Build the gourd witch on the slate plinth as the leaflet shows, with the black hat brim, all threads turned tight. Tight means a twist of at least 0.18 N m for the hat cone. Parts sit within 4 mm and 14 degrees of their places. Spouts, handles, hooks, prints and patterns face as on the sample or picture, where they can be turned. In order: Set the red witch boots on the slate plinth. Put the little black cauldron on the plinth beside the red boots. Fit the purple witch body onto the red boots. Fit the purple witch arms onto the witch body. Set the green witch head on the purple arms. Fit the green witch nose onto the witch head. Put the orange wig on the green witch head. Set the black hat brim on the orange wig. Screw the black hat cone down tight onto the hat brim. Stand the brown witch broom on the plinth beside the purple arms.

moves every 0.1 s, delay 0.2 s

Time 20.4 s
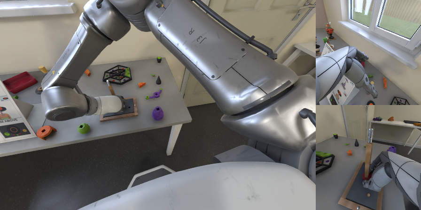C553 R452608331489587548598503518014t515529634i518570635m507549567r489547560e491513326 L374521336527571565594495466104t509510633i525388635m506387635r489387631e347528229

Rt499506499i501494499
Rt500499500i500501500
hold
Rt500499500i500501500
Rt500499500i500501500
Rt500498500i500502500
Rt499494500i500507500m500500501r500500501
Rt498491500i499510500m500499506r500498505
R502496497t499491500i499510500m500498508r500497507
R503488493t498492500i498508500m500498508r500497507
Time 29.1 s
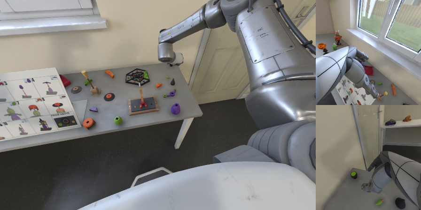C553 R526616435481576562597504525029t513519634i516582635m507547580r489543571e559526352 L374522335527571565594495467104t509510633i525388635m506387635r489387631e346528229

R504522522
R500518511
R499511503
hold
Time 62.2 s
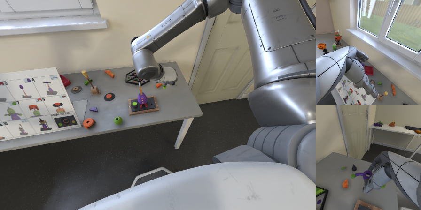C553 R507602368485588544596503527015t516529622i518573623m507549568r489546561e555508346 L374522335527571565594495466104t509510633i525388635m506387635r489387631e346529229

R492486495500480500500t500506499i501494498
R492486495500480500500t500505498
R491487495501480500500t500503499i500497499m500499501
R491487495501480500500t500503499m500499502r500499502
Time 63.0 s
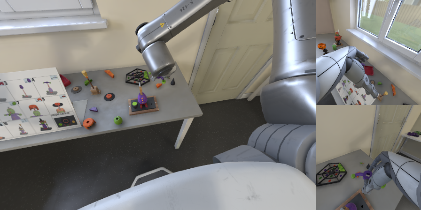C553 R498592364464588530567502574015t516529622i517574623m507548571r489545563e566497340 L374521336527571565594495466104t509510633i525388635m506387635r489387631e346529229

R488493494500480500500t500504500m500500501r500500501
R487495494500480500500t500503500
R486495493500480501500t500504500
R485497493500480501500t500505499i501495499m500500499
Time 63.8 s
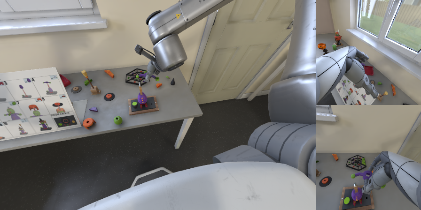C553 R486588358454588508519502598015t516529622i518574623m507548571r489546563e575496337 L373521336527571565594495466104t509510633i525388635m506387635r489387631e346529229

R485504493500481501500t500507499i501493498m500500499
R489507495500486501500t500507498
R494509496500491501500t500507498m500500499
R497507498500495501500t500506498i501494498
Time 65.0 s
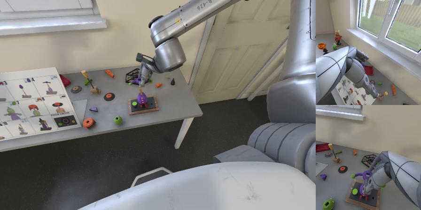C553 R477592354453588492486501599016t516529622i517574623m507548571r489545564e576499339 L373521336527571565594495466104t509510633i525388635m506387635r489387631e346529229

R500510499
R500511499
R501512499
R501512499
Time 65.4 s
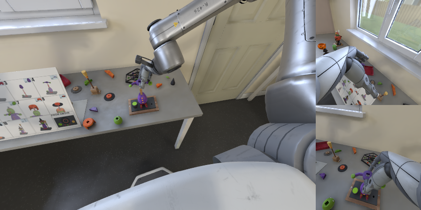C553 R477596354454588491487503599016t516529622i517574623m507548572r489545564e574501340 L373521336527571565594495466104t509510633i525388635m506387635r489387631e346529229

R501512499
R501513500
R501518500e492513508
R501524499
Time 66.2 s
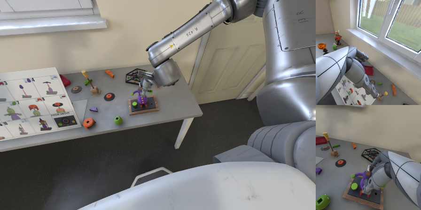C553 R477611354454588491487504599016t516529622i517574623m507548572r489545564e570513346 L373521336527571565594495467104t509510633i525388635m506387635r489387631e346529229

R501505499
hold
Rt500504499
Rt500505499i501496499
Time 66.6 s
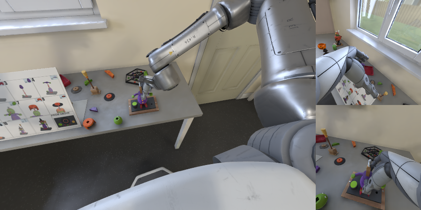C553 R477614354454588491487503599015t516529622i518573623m507548572r489545564e570516348 L373521336527571565594495466104t509510633i525388635m506387635r489387631e346529229

Rt500505499m500500499r500500499
Rt499503502i499501504m500500499
Rt497491510i498514512m500500502r500500501
Rt494473513i497529512m500499506r500499504
Rt494465507i500532505m500500507r500499506
Rt495472500i501519500m500500506r500499506
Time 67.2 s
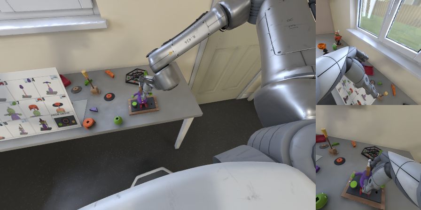C553 R477614354454588491487503599019t516528626i516578629m507548571r489545563e570516348 L373521336527571565594495466104t509510633i525388635m506387635r489387631e346529229

Rm500500504r500499504
Ri500503499
hold
R502498500t500504500i500499500
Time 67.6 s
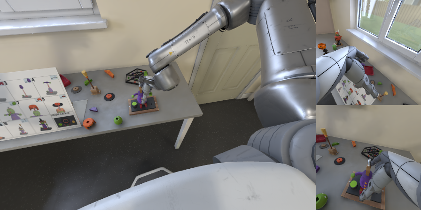C553 R477614354454588491487503599070t509492633i516610635m507547579r489544570e570516348 L374521336527571565594495466104t509510633i525388635m506387635r489387631e346529229

R505491500t501507501i500497500
R508481500t501509501i500495500
R505468496500498499500t502510500i500495499e508471487
R498459490500495499500t502511500i500498498e502463483
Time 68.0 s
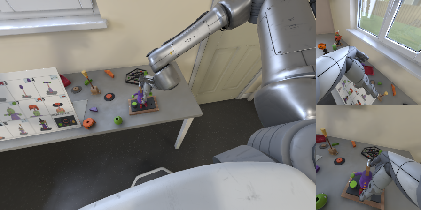C553 R478612354454588491487503599062t510496634i516602637m507547580r489543571e572513346 L374521336527571565594495466104t509510633i525388635m506387635r489387631e346529229

R485455482500492499500t501510500i500498498e493461483
R475460475500490498500t501504500i500496499e482466486
R466476470501488498500t501504500i500493500e469478494
R462496468501486498500i500496500e459493503
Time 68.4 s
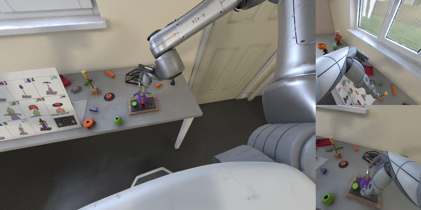C553 R475596350456589488480503598047t512509634i516598636m507547580r489543571e570498340 L373521336527571565594495466104t509510633i525388635m506387635r489387631e346529229

R464519470500486498500t501503500i500495500e455512512
R470535474500488498500t500501500i500498500e456527517
R475546477500489499500t500505500i500494500m500500498r500500499e459538519
R478547480501490500500t500501500i500498500m499500500r500500501e463542518
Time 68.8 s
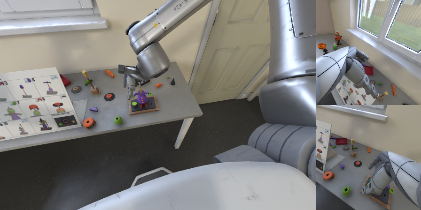C553 R462595339462591482464503593041t512511634i516592636m507547580r489543571e557497341 L373521336527571565594495467104t509510633i525388635m506387635r489387631e346529230

R482546484501493500500t500502500i500497500r500501500e468543516
R487543487501495500500t500499500i500501500m500500501r500500501e473541512
R493535492
R497525496
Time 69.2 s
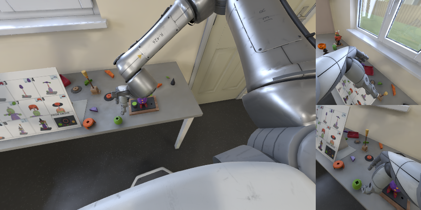C553 R452616330467592478451504587036t513514634i516587636m506547580r489544571e539516349 L374521336527571565594495467104t509510633i525388635m506387635r489387631e347529229

R500512499
hold
R501499499
hold
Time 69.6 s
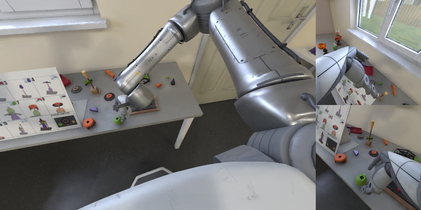C553 R450625328467592477450503586038t512513634i516588636m507547580r489543572e537523350 L374521336527571565594495467104t509510633i525388635m506387635r489387631e347529229

R500500499
R499504498
R497509496
R496513495500500501500
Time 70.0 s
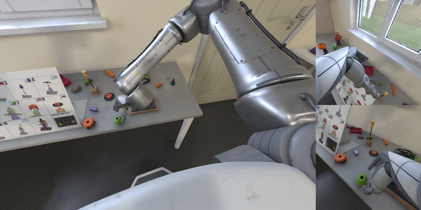C553 R450625328467592478450503586038t512513634i516588636m507547580r489543572e536524351 L374521336527571565594495466104t509510633i525388635m506387635r489387631e347529230

R495514496
R496513496
R497510496
R499506497
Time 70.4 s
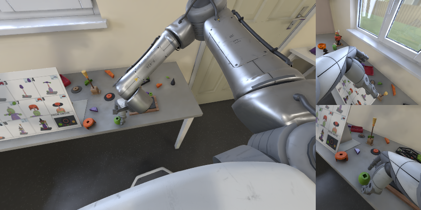C553 R448630327466591477450503586038t512513634i516588636m507547580r489543572e534529351 L374521336527571565594495466104t509510633i525388635m506387635r489387631e347529230

hold
hold
R501499500
Ri500498500
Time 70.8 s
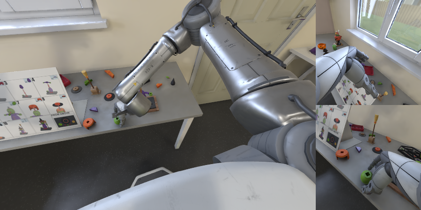C553 R447633326466591477450503586038t512513634i516588636m507547580r489543572e533532352 L374521336527571565594495466104t509510633i525388635m506387635r489387631e347529230

Rt501503500i500495500
hold
Ri500495500
Rt500502500i500495500
Rt500502500i500495500
R501499499t501503500i500494500
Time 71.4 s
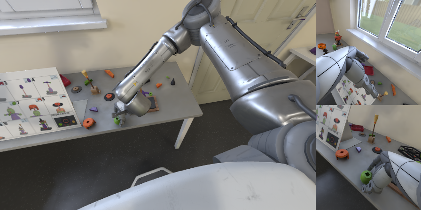C553 R447633326466591477450503586031t513516634i516581636m507547580r489543572e533532352 L374521336527571565594495466104t509510633i525388635m506387635r489387631e347529230

Rt501504500i500494500
Rt501504500i500494500
Rt501504500i500494500
Rt500503500i500496499
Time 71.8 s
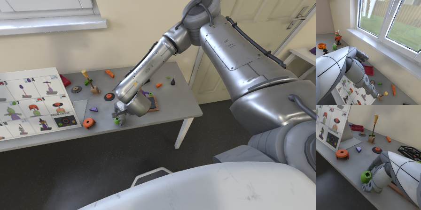C553 R447633326466591477450503586025t513520634i516576636m507547580r489543572e533532352 L374521336527571565594495466104t509510633i525388635m506387635r489387631e347529230

Rt500510498i501489497m500500498r500501498
Rt501518497i502483495m500500496r500500497
Rt502521495i503481494r500500497
R501498499t502522495i503480494m500500497r500500497
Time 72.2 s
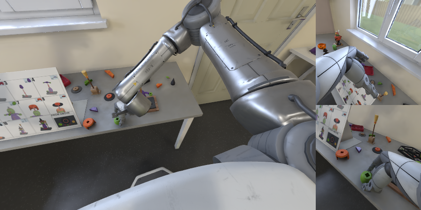C553 R447633326466591477450503586023t514521634i516573635m507547578r489544570e533532352 L374521336527571565594495466104t509510633i525388635m506387635r489387631e347529230

R502491500500502500500t502522495m500500497r500500497
R504483500500504500500t501521495m500500497r500500497
R508477500500509500500t501521495m500500497r500501497e502483497
R512476499500515500500t501521495m500500497r500501497e500485497
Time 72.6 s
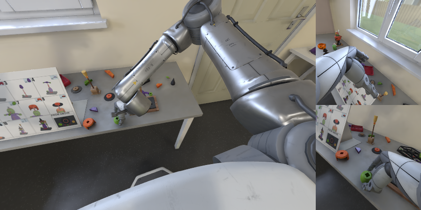C553 R447630326466591478452503588022t514521634i517572635m507547574r489544566e533530351 L374521336527571565594495466104t509510633i525388635m506387635r489387631e347529229

R514479500500519500500t501521495m500500497r500501497
R514483500500520500500t501521495m500500497r500501497
R514487500500520500500t501521495m500501497
R514488499500520500500t501521495r500501498
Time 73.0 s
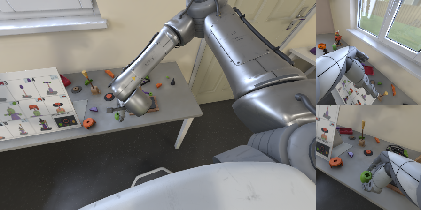C553 R452622327461591487474503597022t514521634i517572635m507547570r489545562e534525351 L374521336527571565594495466104t509510633i525388635m506387635r489387631e346529230

R514489499500520500500t501521495r500501499
R514489500500520500500t501521495m500501499
R513489500500520499500t501521495e489498497
R513489499500520499500t501521495e487497496
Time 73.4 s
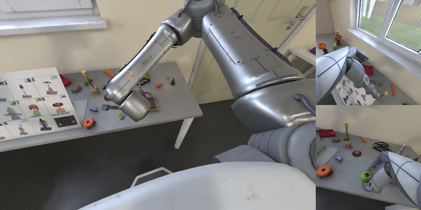C553 R457617327459591498502503600022t514521634i517572635m507548568r489546560e531525350 L374521336527571565594495466104t509510633i525388635m506387635r489387631e347529230

R513489499500520500500t501521495
R513489500500520500500t501521495
R512489501500520500500t501521495
R511489502500520499500t501521495
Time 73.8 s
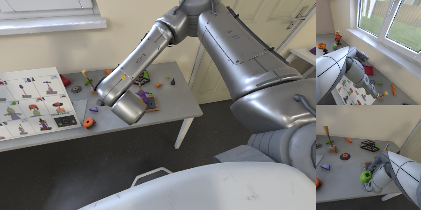C553 R462613328460591508526503597023t514521634i517572635m507549567r489546560e528524349 L374521336527571565594495467104t509510633i525388635m506387635r489387631e347529230

R511489503500520499500t501521495
R510489503500520500500t501521495e489492494
R510490503500520500500t501521495e488485492
R509489503500520500500t501521495e488480490
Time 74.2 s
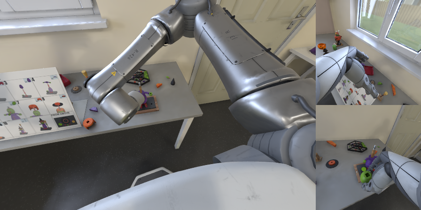C553 R467608330465591520555503583023t514521634i517572635m507549567r489546560e524523348 L374521336527571565594495466104t509510633i525388635m506387635r489387631e347529230

R508489505500520499500t501521495e490481491
R508488506500520499500t501521495e493486493
R507489506500519500500t501521495e494483492
R507489507500519500500t501521495e496486493
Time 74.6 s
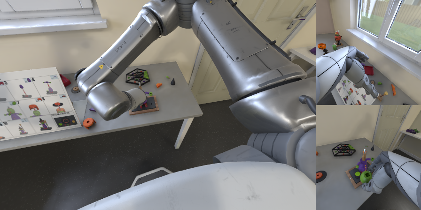C553 R470604332472592529576503565023t514521634i517572635m507549567r489546560e520516344 L374521336527571565594495466104t509510633i525388635m506387635r489387631e347529230

R506488507500520500500t501521495e496487493
R506489508500520500500t501521495e495486492
R505489509500519500500t501521495e497489494
R505489509500519500500t501521495
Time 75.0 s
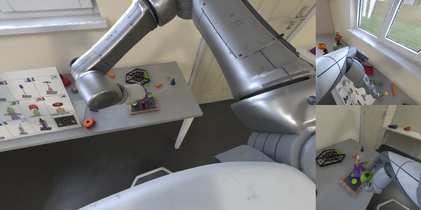C553 R472600335480592535590503544023t514521634i517572635m507549567r489546560e519511342 L374521336527571565594495467104t509510633i525388635m506387635r489387631e347529230

R505489510500520499500t501521495e500498499
R504489511500520499500t501521495e496491494
R503489511500519500500t501521495e496491494
R502488511500519500500t501521495
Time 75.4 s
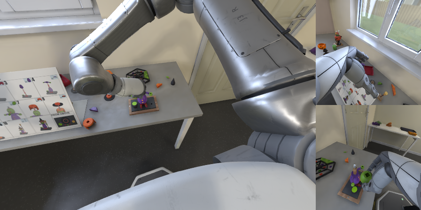C553 R474596339491592539598502518023t514521634i517572635m507549567r489546560e518507340 L374521336527571565594495467104t509510633i525388635m506387635r489387631e347529230

R503488512500520500500t501521495e500500500
R503489512500520500500t501521495e497495496
R502489512501519500500t502521495e496495496
R502489512501519500500t502521495e498499499
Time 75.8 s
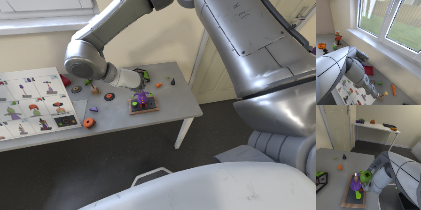C553 R476591345504592540599502486023t514521634i517572635m507549567r489546560e518504338 L374521336527571565594495467104t509510633i525388635m506387635r489387631e347529230

R503490512500519500500t502521495e497497497
R503491513500520501500t502521495e496497497
R502491513501520501500t502521495
R502493512501519500500t502521495
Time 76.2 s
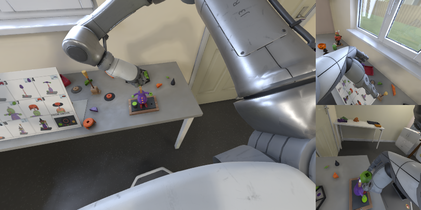C553 R476587350515592537591502459023t514521634i517572635m507549567r489546560e517502337 L374521336527571565594495467104t509510633i525388635m506387635r489387631e347529230

R503499509500514500500t502521495
R502504506500510500500t502521495
R502505503t502521496
Rt502521496
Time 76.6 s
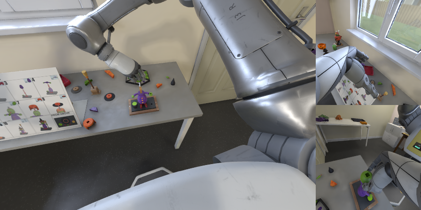C553 R477586354522592534580502441023t514521634i517572635m507549567r489546560e517505339 L374522336527571565594495466104t509510633i525388635m506387635r489387631e347529229

Rt502521495
Rt502522495
Rt502522495
Rt502522495
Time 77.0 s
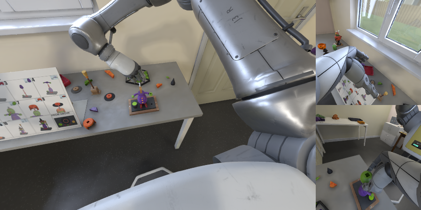C553 R477587354523591534580502440023t514521634i517572635m507549567r489546560e517506339 L374521335527571565594495466104t509510633i525388635m506387635r489387631e347529229

Rt502522495
R502501497502501502500t502522495
R503504495503502504500t502522495
R503507496t502522495
R502510498t502522495
R501512500t502522495
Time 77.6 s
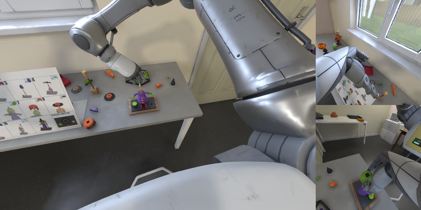C553 R477588354521591536579506438023t514521634i517572635m507549567r489546560e518505339 L374521336527571565594495466104t509510633i525388635m506387635r489387631e347529229

R501513500t502522495
R502512499t502522495
R502512499t502522495
R501515499t502522495
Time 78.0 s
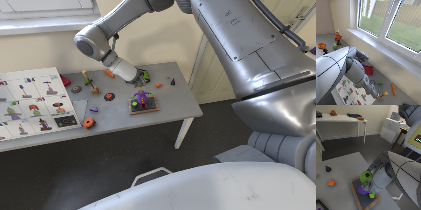C553 R478594353520591536579506438023t514521634i517572635m507549567r489546560e518509340 L374522336527571565594495466104t509510633i525388635m506387635r489387631e347529229

R501518499t502521495
R501520499t502522495
R501519499t502522495
R501515499t502522495
